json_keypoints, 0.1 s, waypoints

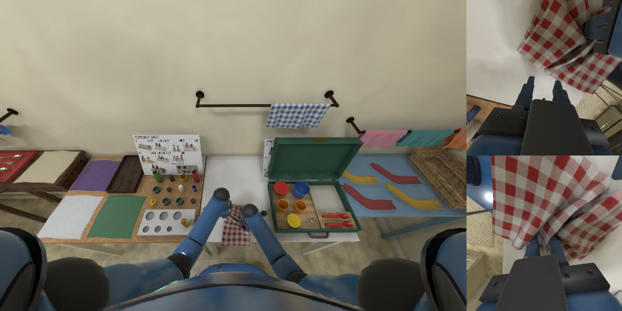R 394 -75 14, 0 0 -100, 90 45 0, 24. L 453 54 60, 0 0 -100, -98 -19 0, 40. Base. Head 0 50. Camera 152 0 962, 62 0 -78, 0 -100 0
{"right": {"points": [394.0, -75.2, 134.3, 374.8, -84.4, 14.2, 413.9, -65.0, 14.4]}, "left": {"points": [453.0, 54.1, 180.2, 423.3, 48.1, 60.3, 482.0, 59.2, 60.1]}, "base": [0.0, 0.0, 0.000], "head": [0.002, 0.874]}

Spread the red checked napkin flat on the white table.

{"right": {"points": [394.2, -74.8, 136.9, 374.9, -85.2, 17.0, 413.6, -65.2, 16.9]}, "left": {"points": [451.0, 55.5, 180.7, 421.3, 49.4, 60.8, 480.0, 60.6, 60.6]}, "base": [-0.3, 0.0, 0.000], "head": [-0.001, 0.874]}
